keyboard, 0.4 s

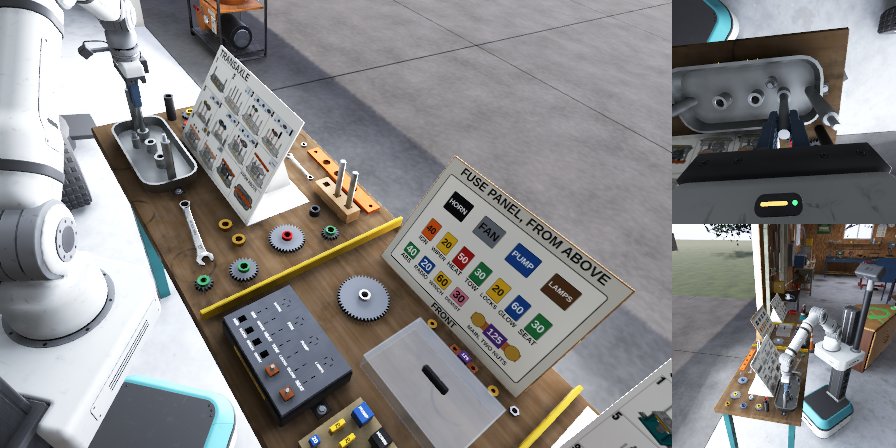R -466 637 1021, -1 100 0, -59 -1 81, 15. Base. Camera 774, 9 71 70, 99 -13 0

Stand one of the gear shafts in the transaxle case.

> f1 z16
